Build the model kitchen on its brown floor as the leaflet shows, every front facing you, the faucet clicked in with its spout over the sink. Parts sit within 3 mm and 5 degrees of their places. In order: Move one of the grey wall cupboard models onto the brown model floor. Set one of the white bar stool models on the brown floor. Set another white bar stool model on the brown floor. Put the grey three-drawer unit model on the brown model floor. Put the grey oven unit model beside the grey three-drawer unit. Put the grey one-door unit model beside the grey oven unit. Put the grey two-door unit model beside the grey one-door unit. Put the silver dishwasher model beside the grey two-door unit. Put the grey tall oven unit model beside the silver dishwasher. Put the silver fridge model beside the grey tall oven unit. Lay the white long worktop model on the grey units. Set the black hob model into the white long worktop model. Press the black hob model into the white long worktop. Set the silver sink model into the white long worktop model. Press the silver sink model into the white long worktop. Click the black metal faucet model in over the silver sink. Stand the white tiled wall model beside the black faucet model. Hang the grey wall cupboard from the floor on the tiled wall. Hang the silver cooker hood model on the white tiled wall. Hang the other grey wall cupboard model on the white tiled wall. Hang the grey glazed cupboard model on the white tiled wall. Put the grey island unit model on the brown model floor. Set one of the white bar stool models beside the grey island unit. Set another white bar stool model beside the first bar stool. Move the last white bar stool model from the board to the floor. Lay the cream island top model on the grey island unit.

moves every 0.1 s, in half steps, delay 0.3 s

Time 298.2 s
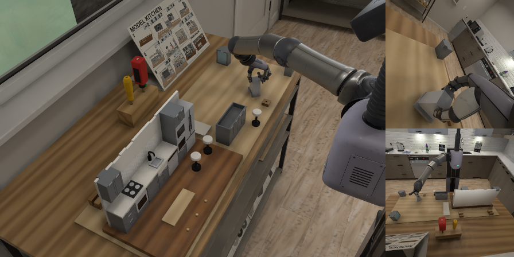C543 R557728560500600500599500516042t513510605i520565606m505565606r492534555e567656494

Ri499491499r500500498
Rr500500498
Rr500500498
hold
Rr500500498
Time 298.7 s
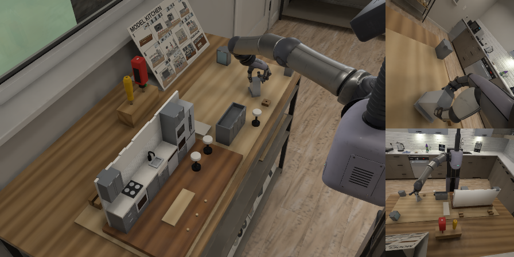C543 R557728560500600500599500516040t513512605i520564605m505565605r492534551e567656494

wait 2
R499480496i500492499r500501498
R495460491500496500500
R477438473500482500500
R456426448500464500500
R435418424500446500500r500501499e470372428
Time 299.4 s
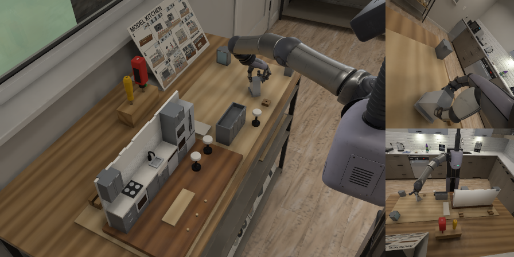C543 R557727560500600500599500516040t513512605i520564605m506564605r492535548e567655494

R425418412500438500500e478376416
R426424410500436500500
R433432418498442501500
R446446436497454500500
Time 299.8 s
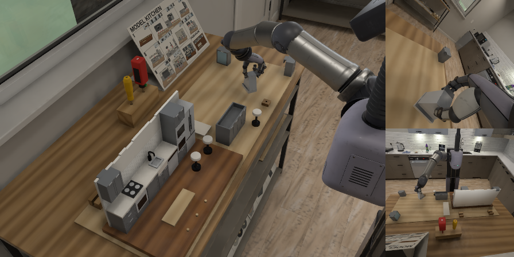C543 R547713549499600500590500543040t513512605i520564605m506564605r492536547e562633482

R460460453497466500500
R477478473
R491490487500492500500
hold
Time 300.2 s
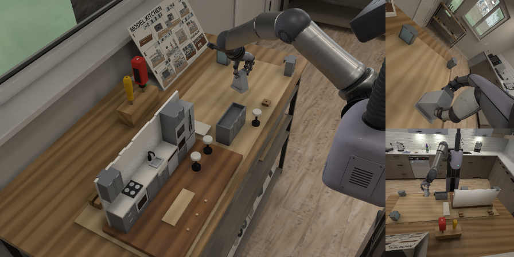C543 R537704538499600499575501566040t513512605i520564605m506564605r492536547e561622472

hold
hold
B500501500
B500508500
B500521500
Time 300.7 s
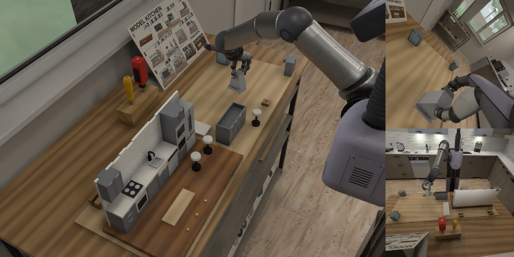C543 R535702536500600499571501570040t513512605i520564605m506564605r492536547e561620469

B500536500
B500548499
B500557499
B500562500
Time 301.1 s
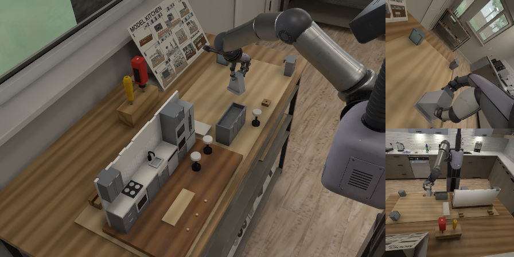C543 R534703532499600499571501570040t513512605i520564605m506564605r492536547e559620466

B499562500
B499558499
Rt502515498 B500550499
R503498500 B500539500
